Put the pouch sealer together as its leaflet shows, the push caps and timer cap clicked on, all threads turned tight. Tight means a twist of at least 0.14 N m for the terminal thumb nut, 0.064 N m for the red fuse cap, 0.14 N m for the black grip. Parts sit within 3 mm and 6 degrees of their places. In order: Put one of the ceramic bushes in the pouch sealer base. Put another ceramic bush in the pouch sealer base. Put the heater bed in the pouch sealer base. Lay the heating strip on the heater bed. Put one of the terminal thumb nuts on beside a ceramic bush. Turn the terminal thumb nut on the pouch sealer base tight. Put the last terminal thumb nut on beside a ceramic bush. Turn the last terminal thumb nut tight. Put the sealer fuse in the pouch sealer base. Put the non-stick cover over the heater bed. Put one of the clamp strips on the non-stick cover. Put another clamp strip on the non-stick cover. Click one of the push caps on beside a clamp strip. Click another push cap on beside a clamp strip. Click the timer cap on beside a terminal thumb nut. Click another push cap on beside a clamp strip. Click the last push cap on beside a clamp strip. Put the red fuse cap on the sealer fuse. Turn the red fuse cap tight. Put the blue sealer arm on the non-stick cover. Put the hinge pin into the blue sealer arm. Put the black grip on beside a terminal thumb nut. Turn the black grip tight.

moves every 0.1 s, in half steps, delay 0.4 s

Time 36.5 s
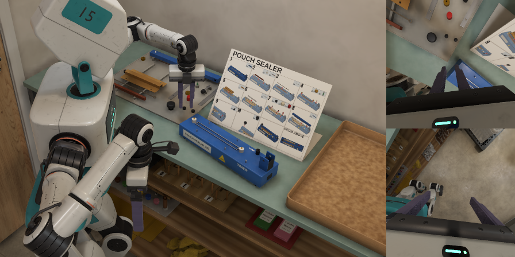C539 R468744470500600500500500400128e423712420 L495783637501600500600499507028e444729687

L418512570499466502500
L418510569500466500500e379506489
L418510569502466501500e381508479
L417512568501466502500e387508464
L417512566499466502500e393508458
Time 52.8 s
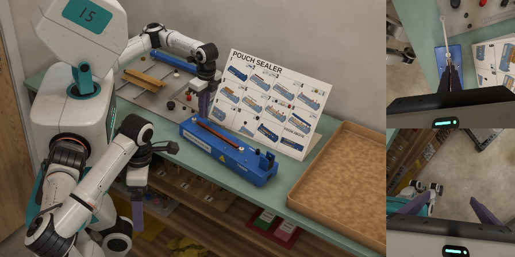C539 R468744470500600500500500400128e424712420 L515780615499600500568501574004e466728673

L516528486
L506522500
L501514502
L499512502
L499508502
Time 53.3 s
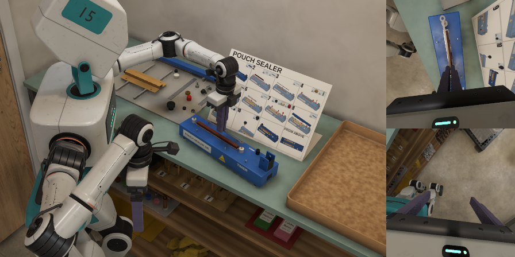C539 R467745469500600500500500400128e424712420 L529783599499600500570500571004e481727655

hold
L500502500
hold
L500500500
L500502500
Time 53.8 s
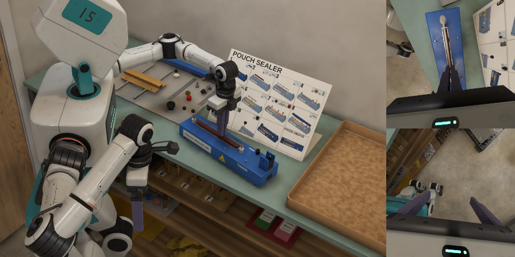C539 R468744470500600500500500400128e424712420 L530786599500600500570500571004e481729656

L500506500
L500512500
L500514500
L500510500
hold
hold
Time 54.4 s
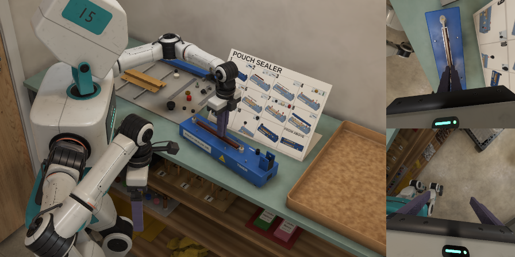C539 R467744470500600500500500400128e424712420 L530787599500600500570500571004e481730656

L500504500500500500534
hold
hold
hold
hold
hold
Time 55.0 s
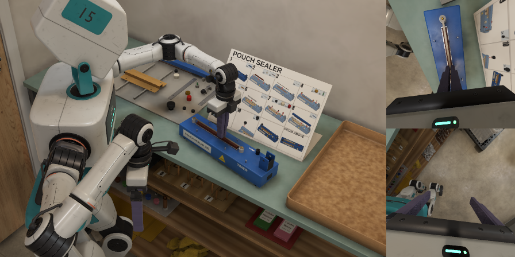C539 R467744470500600500500500400128e424712420 L530789599500600500570500571004e481730656

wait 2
L500486500
L497474503
L488466521500498500500
L477466544500494500500
L465480567500492500500
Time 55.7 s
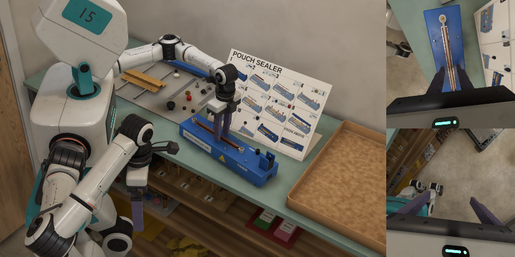C539 R467744470500600500500500400128e424712420 L530789599500600500570500571038e481731656

L455496585499492502500
L453504593499492502500
L451506594502492501500
L451504592502492501500
L451502592499492502500
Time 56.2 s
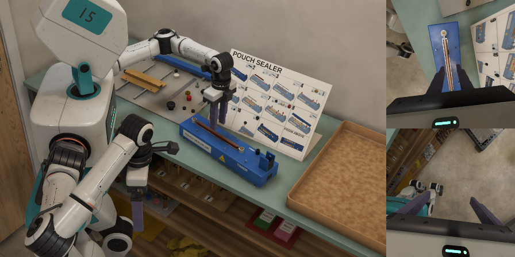C539 R467744470500600500500500400128e424712420 L525782608501600500567500574038e475728664

L451502592499492502500
L451502592501490502500
L451504592501490502500
L451508592502492501500
L451510592500492500500
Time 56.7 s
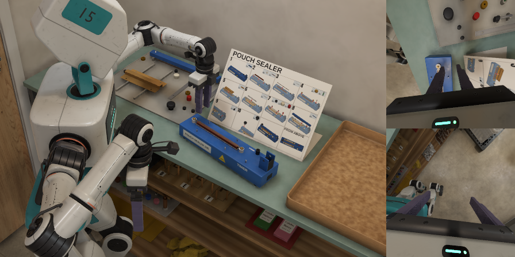C539 R467744470500600500500500400128e424713420 L512783634501600499562500579038e455730682

L451508592499490502500
L451508592501490502500
L451510592502492501500
L451510592502492501500
L451510592502490501500
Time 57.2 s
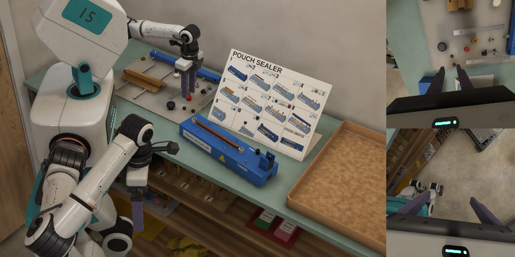C539 R467744470500600500500500400128e424713420 L498784659501600500555500584038e431731691

L453508593500490500500
L453508593500492500500
L451510592502492501500e457502496
L451510592502490501500e464506496
L451508592502490501500
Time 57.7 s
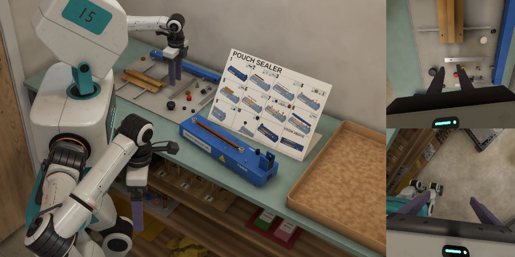C539 R467744470500600500500500400128e424713420 L484787685500600500547500588038e410730692

L451510592502492501500
L451510592502492501500
L453508593502490501500
L453508593502490501500
L451508592502492501500e509508505
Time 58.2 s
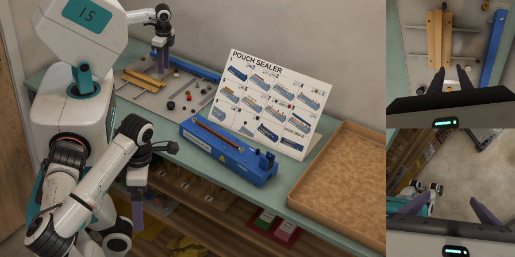C539 R467744470500600500500500400128e424712419 L471789711500600499539501592038e399730691

L451508592502494501500e518506503
L454510591502492501500e529500506
L457516586502492501500e540500507
L464522575502494501500e546504507
L478530548502494501500
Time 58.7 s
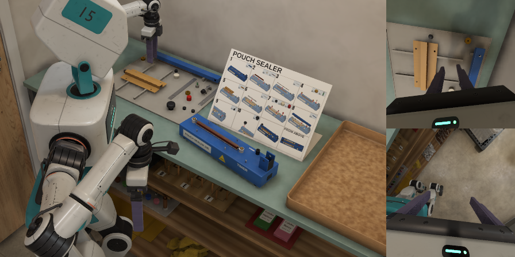C539 R467745470500600500500500400128e424712419 L457792736500600499531501595038e398730691

L494532521
L500524506
L500514500
L500506500
L500502500
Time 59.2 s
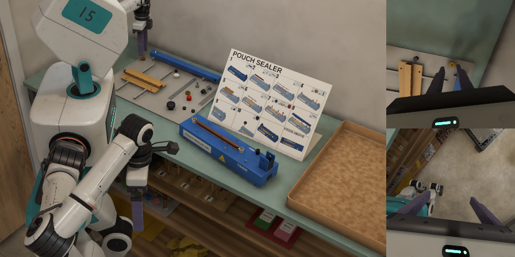C539 R468744470500600500500500400128e424712419 L446797756500600499525501597038e409730692

hold
hold
L500508500
L500514500
L500518500
L499518502
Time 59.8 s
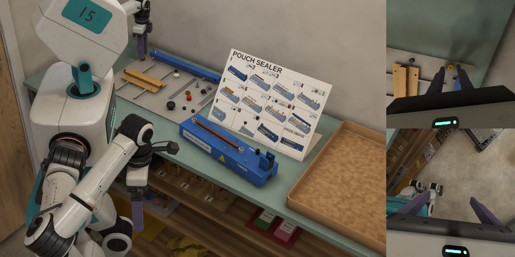C539 R467744470500600500500500400128e424712419 L446801757500600500525500597038e409731692

L500512500
L500508500
hold
hold
hold
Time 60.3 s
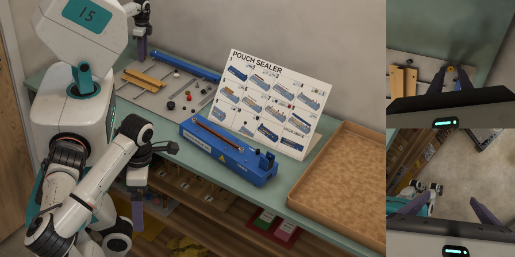C539 R467744470500600500500500400128e424712419 L446805757500600500525500597038e409731692

L500500500500500500476
hold
hold
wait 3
L500494500
L500480500
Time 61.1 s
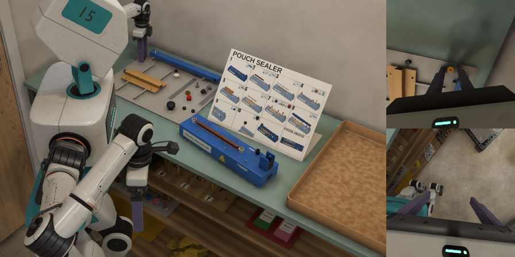C539 R467744470500600500500500400128e424712420 L446806757500600500525500597034e409731692

L504458495500494500504
L506436487500484500500
L516436465500478500500
L530458430500474500500
L541480408500470500500e444502491
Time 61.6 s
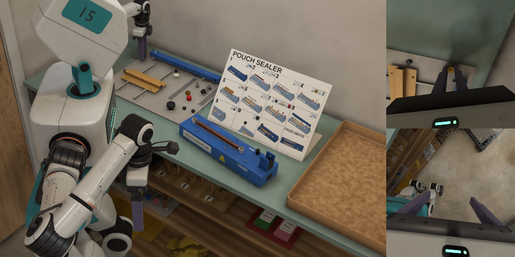C539 R467744470500600500500500400128e424712420 L446804757500600500525500597021e409731692

L543490400498470499500e462506494
L545492398496470499500
L543492398496466499500
L543492398496462499500
L545490398498462499500
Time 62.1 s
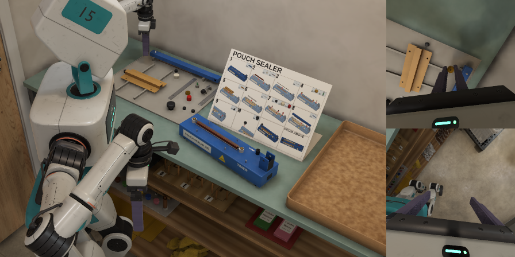C539 R467744470500600500500500400128e424712420 L452791744500600502503498600021e398730691

L545490398498462499500e511508505
L545490398496462499500
L545490398496462499500
L545490398498462501500
L543490400498462501500
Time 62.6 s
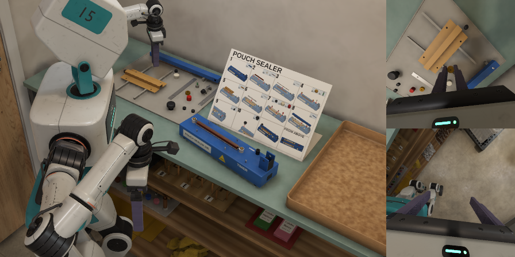C539 R467744470500600500500500400128e424712420 L464788716500600501471499596021e394729690

L543488400498462499500
L542488402498462499500
L544488402498462499500
L545490400498462499500
L545488400498462499500
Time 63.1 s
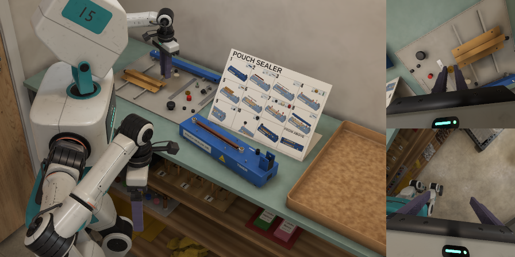C539 R468744470500600500500500400128e424712420 L476785689500600501439499579021e402730692

L542488402498462499500
L542488402498462499500
Re498500499 L542490402500464500500e594494476
L545488400500466500500e595490471
L544488402498466499500e594490462
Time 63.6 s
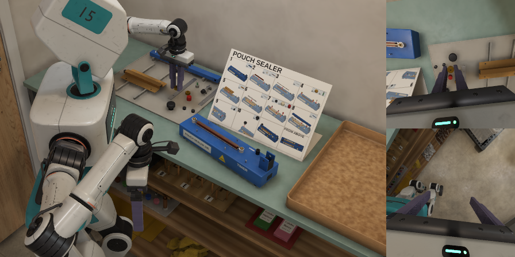C539 R467744470500600500500500400128e424712420 L488782661500600500415500552021e422730692

L541494408498466499500
L531506428498472499500
L518522457498480499500
L507528483498488499500
L503520497
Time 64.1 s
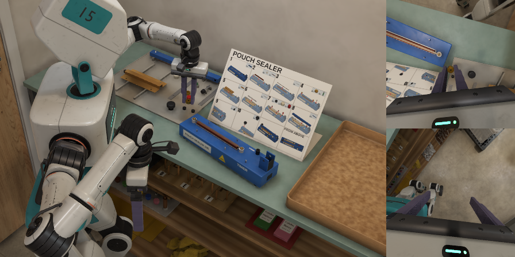C539 R468745470500600500500500400128e424712420 L500779634500600501402500521021e448729685

L500512500
L500512500
hold
L499504502
hold
